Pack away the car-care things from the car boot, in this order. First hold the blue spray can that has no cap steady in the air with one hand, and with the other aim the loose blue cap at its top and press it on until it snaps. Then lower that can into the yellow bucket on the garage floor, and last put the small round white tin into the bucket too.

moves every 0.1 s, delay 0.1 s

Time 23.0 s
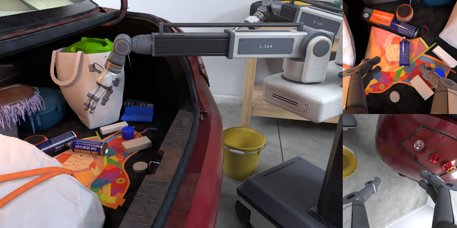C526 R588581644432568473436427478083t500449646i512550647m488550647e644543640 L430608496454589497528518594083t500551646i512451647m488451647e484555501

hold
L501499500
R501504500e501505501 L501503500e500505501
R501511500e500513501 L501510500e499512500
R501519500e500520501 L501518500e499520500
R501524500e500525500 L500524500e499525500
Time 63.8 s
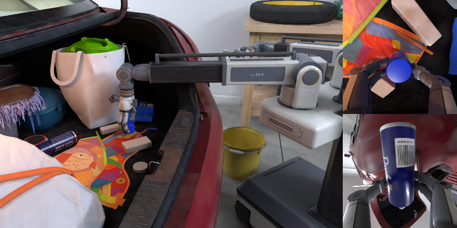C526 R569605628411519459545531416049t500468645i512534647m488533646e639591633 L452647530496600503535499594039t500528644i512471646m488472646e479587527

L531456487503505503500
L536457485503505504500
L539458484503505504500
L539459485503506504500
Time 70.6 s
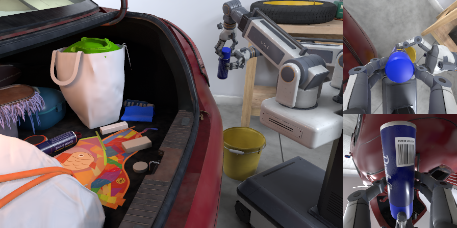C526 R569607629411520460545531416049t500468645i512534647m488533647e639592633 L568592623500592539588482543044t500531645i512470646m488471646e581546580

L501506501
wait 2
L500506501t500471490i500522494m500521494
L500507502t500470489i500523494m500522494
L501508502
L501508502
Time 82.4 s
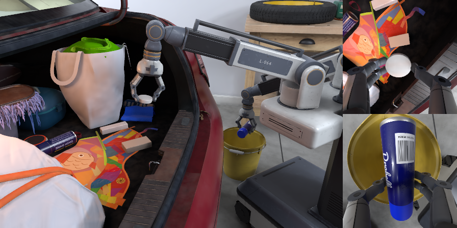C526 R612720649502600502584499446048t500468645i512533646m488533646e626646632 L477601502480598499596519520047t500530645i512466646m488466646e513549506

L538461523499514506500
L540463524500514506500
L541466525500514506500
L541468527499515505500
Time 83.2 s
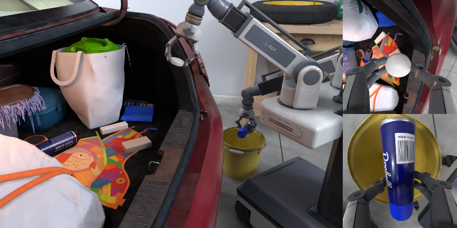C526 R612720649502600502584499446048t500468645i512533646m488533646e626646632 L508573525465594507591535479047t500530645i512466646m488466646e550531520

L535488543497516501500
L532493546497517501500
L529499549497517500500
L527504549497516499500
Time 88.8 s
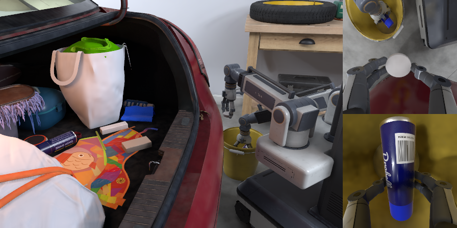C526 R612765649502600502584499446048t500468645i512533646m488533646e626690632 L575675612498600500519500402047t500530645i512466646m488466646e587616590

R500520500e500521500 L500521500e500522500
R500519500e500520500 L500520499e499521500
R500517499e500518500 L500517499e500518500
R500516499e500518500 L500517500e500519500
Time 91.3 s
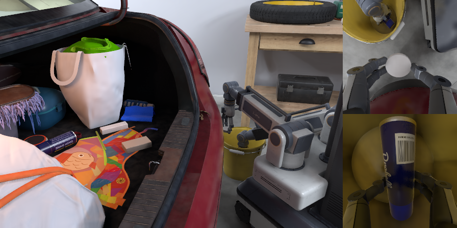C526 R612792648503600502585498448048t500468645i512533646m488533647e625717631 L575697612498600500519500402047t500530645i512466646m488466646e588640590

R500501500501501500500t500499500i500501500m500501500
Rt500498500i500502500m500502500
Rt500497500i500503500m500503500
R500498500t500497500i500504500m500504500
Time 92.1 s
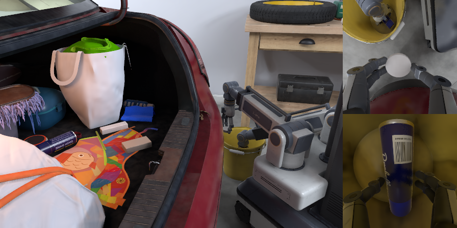C526 R612790648503600503585499447066t500458645i512541647m488541647e625716631 L575697612498600500519500402047t500530645i512466646m488466646e588640590

R498465500
R498458501
R497451502
R497447502
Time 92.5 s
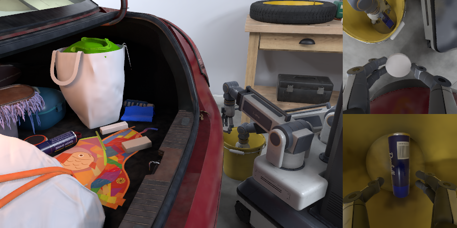C526 R611775648503600503585499447067t500457645i512541647m488542647e625705630 L575697612498600500519500402047t500530645i512466646m488466646e588640590

R498444501
R499443501 L501499500500501500500
R499443500 L503502504500503500500
R500443500 L507505510500505500500
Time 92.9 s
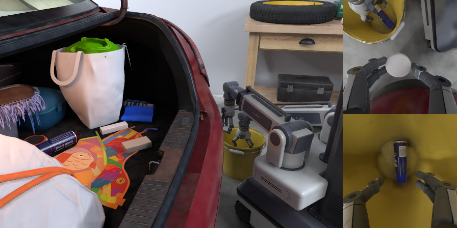C526 R610752649503600503585499447067t500457645i512541647m488542647e625686630 L576697612498600500518500402047t500530645i512466646m488466646e588640590

R501444500 L512509520500509500500
R504446502499501500500 L517513528500513500500
R511454507499503500500 L522518535501517500500
R520463512500505500500 L525520539501520500500
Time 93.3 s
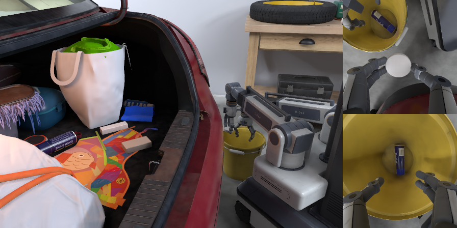C526 R611732649503600502585499447067t500457645i512541647m488542647e626667630 L580701620498600499506500400047t500530645i512466646m488466646e591643597

R532475518500508499500 L526521541501521500500
R541483524500511499500 L525520541500520500500
R546488527500513500500 L525520541500520500500
R548490528500513500500 L525520541501520499500
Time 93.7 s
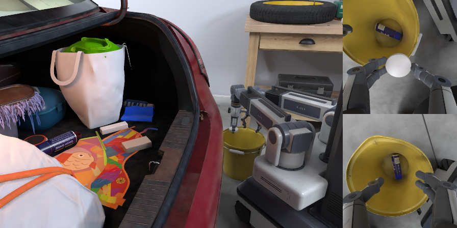C526 R625720658504600502577498436067t500457645i512541647m488542647e636658635 L591711639498600500475499403047t500530645i512466646m488466646e598650612

R548491528500513500500 L524519537501519499500
R547491528500513500500 L520516532501516500500
R544492525501511499500 L515511524501512500500
R538493522501510499500 L509507515501508500500
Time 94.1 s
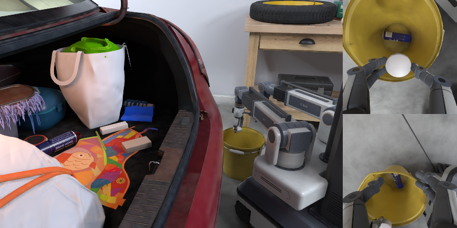C526 R645717669503600501564498423067t500457645i512541647m488542647e652655645 L600719654498600501451500413047t500530645i512466646m488466646e605657627

R527494516500507499500 L504503506
R517495510500505500500
R508497504 L500498500
L500498500
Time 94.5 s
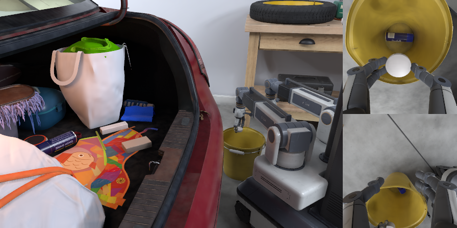C526 R655715676503600500556498417067t500457645i512541647m488542647e661654651 L602721656498600501447500415047t500530645i512466646m488466646e607659630

hold
hold
R500499500
hold
R500500500
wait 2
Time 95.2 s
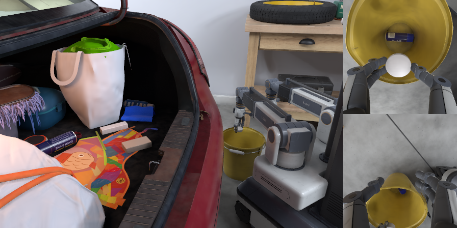C526 R655716676504600501556498417067t500457645i512541647m488542647e662654652 L602721656498600501447500415047t500530645i512466646m488466646e607658630

hold
L500504500
L500511500
L500523499
L500533499
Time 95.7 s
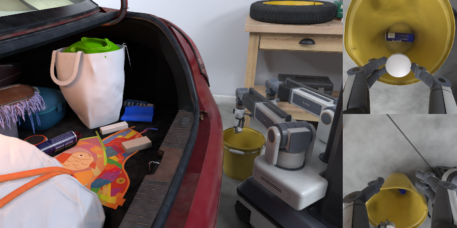C526 R655716676504600501556498417067t500457645i512541647m488542647e662654652 L602723657498600502447500415047t500530645i512466646m488466646e607660630

L500543500
L500549500500500500500
L500552499
L500553500
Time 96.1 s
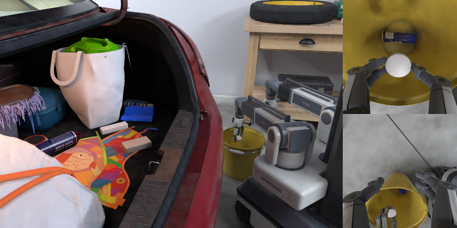C526 R655716676504600501556498417067t500457645i512541647m488542647e662654652 L602740656498600501447500415047t500530645i512466646m488466646e607675631

L499552501
L498552502500500500500
L495550503
L493549504
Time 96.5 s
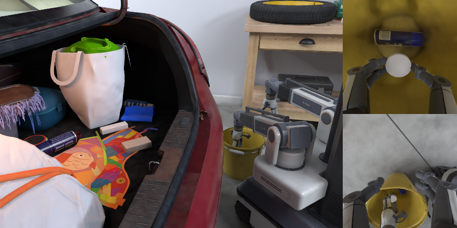C526 R655716676504600501556498417067t500457645i512541647m488542647e662654652 L601763657498600501447500415047t500530645i512466646m488466646e606694632

L492544505
L493538505
L496532504
L498527502
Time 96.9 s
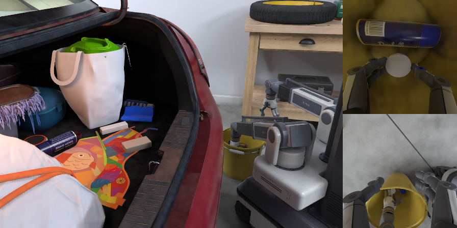C526 R655716676504600501556498417067t500457645i512541647m488542647e662654652 L598782659499600501447500415047t500530645i512466646m488466646e604710636

L500521500
L500516500
L500511500
L500507500t500485497m500513497
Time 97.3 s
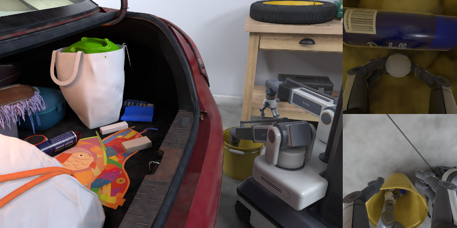C526 R655716676504600501556498417067t500457645i512541647m488542647e662654652 L598792659499600501447500415047t500530645i512466646m488466646e603719637

hold
hold
hold
L502500499t500492498i500507499m500506499
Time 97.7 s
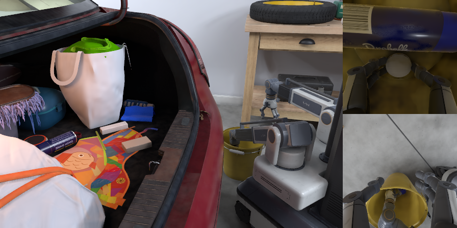C526 R655716676504600501556498417067t500457645i512541647m488542647e662654652 L598794659498600501447500415047t500531646i512467646m488467646e603721637

L503500498t500499500i500499500m500500501
Lt500501500i500498500m500498500
L501499499t500502500i500497500m500497500
L500499500t500504500i500497500m500497500
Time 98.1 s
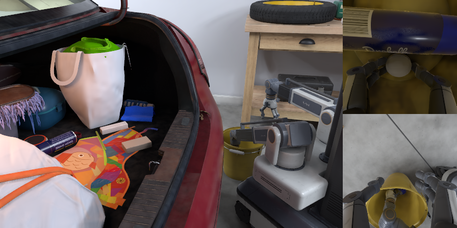C526 R655716676504600501556498417067t500457645i512541647m488542647e662654652 L599795659498600501447500415050t500532646i512465646m488465647e604721636

L500498500t500510500i500493500m500493500
L499494501i500495500m500495500
L499490501t500506500i500497500
L499482501
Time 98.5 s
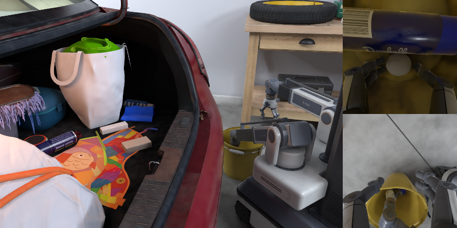C526 R655716676504600501556498417067t500457645i512541647m488542647e662654652 L599794659498600501447500415063t500540646i512460646m488460647e604721636

L499473500
L501463499
L504457497
L507450495
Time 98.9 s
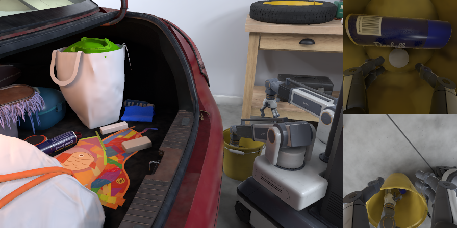C526 R655716676504600501556498417067t500457645i512541647m488542647e662654652 L599784659498600501447500415066t500542646i512459646m488459647e604712636

L508446494
L506443494
L504442496
L502440498
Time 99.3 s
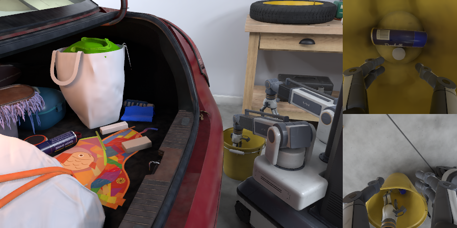C526 R655716676504600501556498417067t500457645i512541647m488542647e662654652 L601763657498600501447500415066t500542646i512459646m488459647e606693632

L501440500
L500440500
L500441500
L500445500
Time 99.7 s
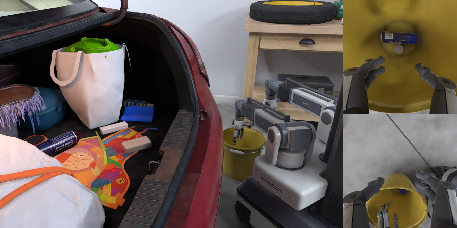C526 R655716676504600501556498417067t500457645i512541647m488542647e662654652 L602738656498600501447500415066t500542646i512459646m488459647e607673631

L500452500
L500465500
L500477500
L500489500
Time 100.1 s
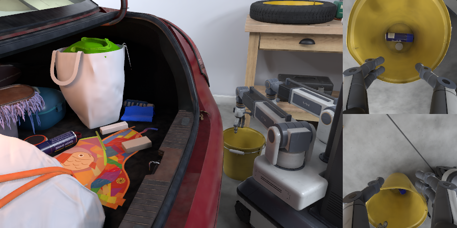C526 R655716676504600501556498417067t500457645i512541647m488542647e662654652 L602719656498600501447500415066t500542646i512459646m488459647e607657630

L500496500
hold
hold
hold
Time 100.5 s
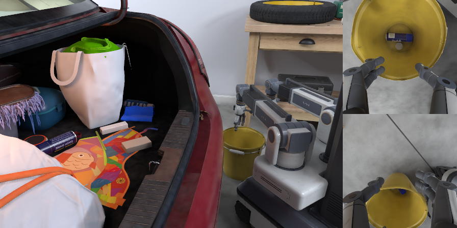C526 R655716676504600501556498417067t500457645i512541647m488542647e662654652 L602716656498600501447500415066t500542646i512459646m488459647e607655631

hold
hold
hold
hold
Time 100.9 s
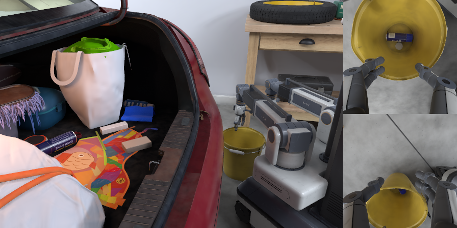C526 R655716676504600501556498417067t500457645i512541647m488542647e662654652 L602716656498600501447500415066t500542646i512459646m488459647e607655631

hold
hold
hold
hold
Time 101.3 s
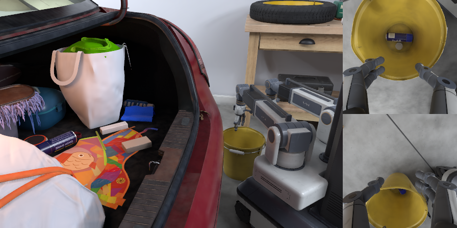C526 R655716676504600501556498417067t500457645i512541647m488542647e662654652 L602716656498600501447500415066t500542646i512459646m488459647e607655631

done
